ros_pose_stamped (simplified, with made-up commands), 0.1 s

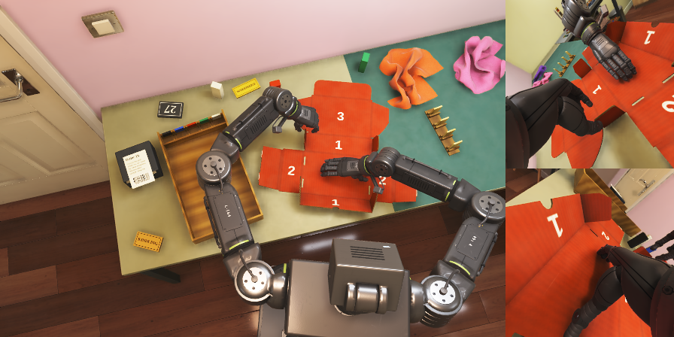R 458 -31 -3, 1 2 -100, 6 100 2, 81, tips 13 -32 88, 17 110 89, 3 111 90, -10 111 88, -26 105 71. L 579 105 89, 0 0 -100, 2 100 0, 19, tips 13 -18 105, 13 -61 106, 6 -37 62, -8 -34 55, -18 -33 50. Base. Camera 0 159 1448, 30 7 -95, 10 -99 -5
right_pose: {position: {x: 0.4582, y: -0.0308, z: -0.0030}, orientation: {x: 0.029, y: 0.999, z: 0.011, w: 0.007}}
right_gripper: {position: 0.0806}
right_thumb: {thumb_x: 0.0128, thumb_y: -0.0317, thumb_z: 0.0883}
right_index: {index_x: 0.0175, index_y: 0.1098, index_z: 0.0892}
right_middle: {middle_x: 0.0033, middle_y: 0.1114, middle_z: 0.0901}
right_ring: {ring_x: -0.0104, ring_y: 0.1111, ring_z: 0.0875}
right_little: {little_x: -0.0256, little_y: 0.1046, little_z: 0.0706}
left_pose: {position: {x: 0.5791, y: 0.1055, z: 0.0891}, orientation: {x: -0.010, y: -1.000, z: 0.001, w: 0.000}}
left_gripper: {position: 0.0188}
left_thumb: {thumb_x: 0.0126, thumb_y: -0.0176, thumb_z: 0.1047}
left_index: {index_x: 0.0126, index_y: -0.0613, index_z: 0.1056}
left_middle: {middle_x: 0.0055, middle_y: -0.0367, middle_z: 0.0618}
left_ring: {ring_x: -0.0082, ring_y: -0.0335, ring_z: 0.0555}
left_little: {little_x: -0.0180, little_y: -0.0330, little_z: 0.0502}
base: {forward: 0.0000, left: 0.0000, turn_left: 0.000}

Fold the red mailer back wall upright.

right_pose: {position: {x: 0.4573, y: -0.0336, z: -0.0168}, orientation: {x: 0.031, y: 1.000, z: -0.002, w: 0.000}}
right_thumb: {thumb_x: 0.0126, thumb_y: -0.0227, thumb_z: 0.0953}
right_index: {index_x: 0.0174, index_y: 0.1097, index_z: 0.0893}
right_middle: {middle_x: 0.0029, middle_y: 0.0845, middle_z: 0.0992}
right_ring: {ring_x: -0.0104, ring_y: 0.1106, ring_z: 0.0881}
right_little: {little_x: -0.0264, little_y: 0.1056, little_z: 0.0691}
left_pose: {position: {x: 0.5805, y: 0.1061, z: 0.0814}, orientation: {x: -0.010, y: -1.000, z: 0.001, w: 0.001}}
left_gripper: {position: 0.0115}
left_thumb: {thumb_x: 0.0126, thumb_y: -0.0231, thumb_z: 0.1047}
left_index: {index_x: 0.0126, index_y: -0.0558, index_z: 0.1056}
left_middle: {middle_x: 0.0055, middle_y: -0.0367, middle_z: 0.0620}
left_ring: {ring_x: -0.0082, ring_y: -0.0336, ring_z: 0.0560}
left_little: {little_x: -0.0178, little_y: -0.0330, little_z: 0.0503}
base: {forward: -0.0001, left: 0.0001, turn_left: 0.000}
